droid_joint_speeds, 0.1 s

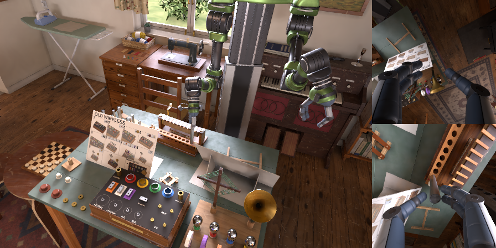R joints 25 -8 127 18 -87 154, 392 -342 231, -5 0 -100, -99 -10 5, 27, tips 0 -23 145, 12 21 146, -12 22 147. L joints -15 57 79 -34 -105 -148, 693 124 531, 1 5 -100, 80 60 4, 44, tips 0 31 145, 12 -31 147, -12 -30 147. Torso joints 729. Base. Camera 1479 -376 1133, -77 0 -64, -3 100 3

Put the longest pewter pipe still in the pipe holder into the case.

[0.00, 0.14, 0.21, 0.00, -0.34, 0.11, 0.79, 0.000, 0.000, 0.000, 0.000, 0.000, 0.000, 0.000, 0.000, 0.000, 0.00, 0.00, 0.00, 0.00, 0.00, 0.00, 0.65, 0.000, 0.000, 0.000, 0.000, 0.000, 0.000, 0.000, 0.000, 0.000, 0.000, 0.000, 0.000, 0.00]
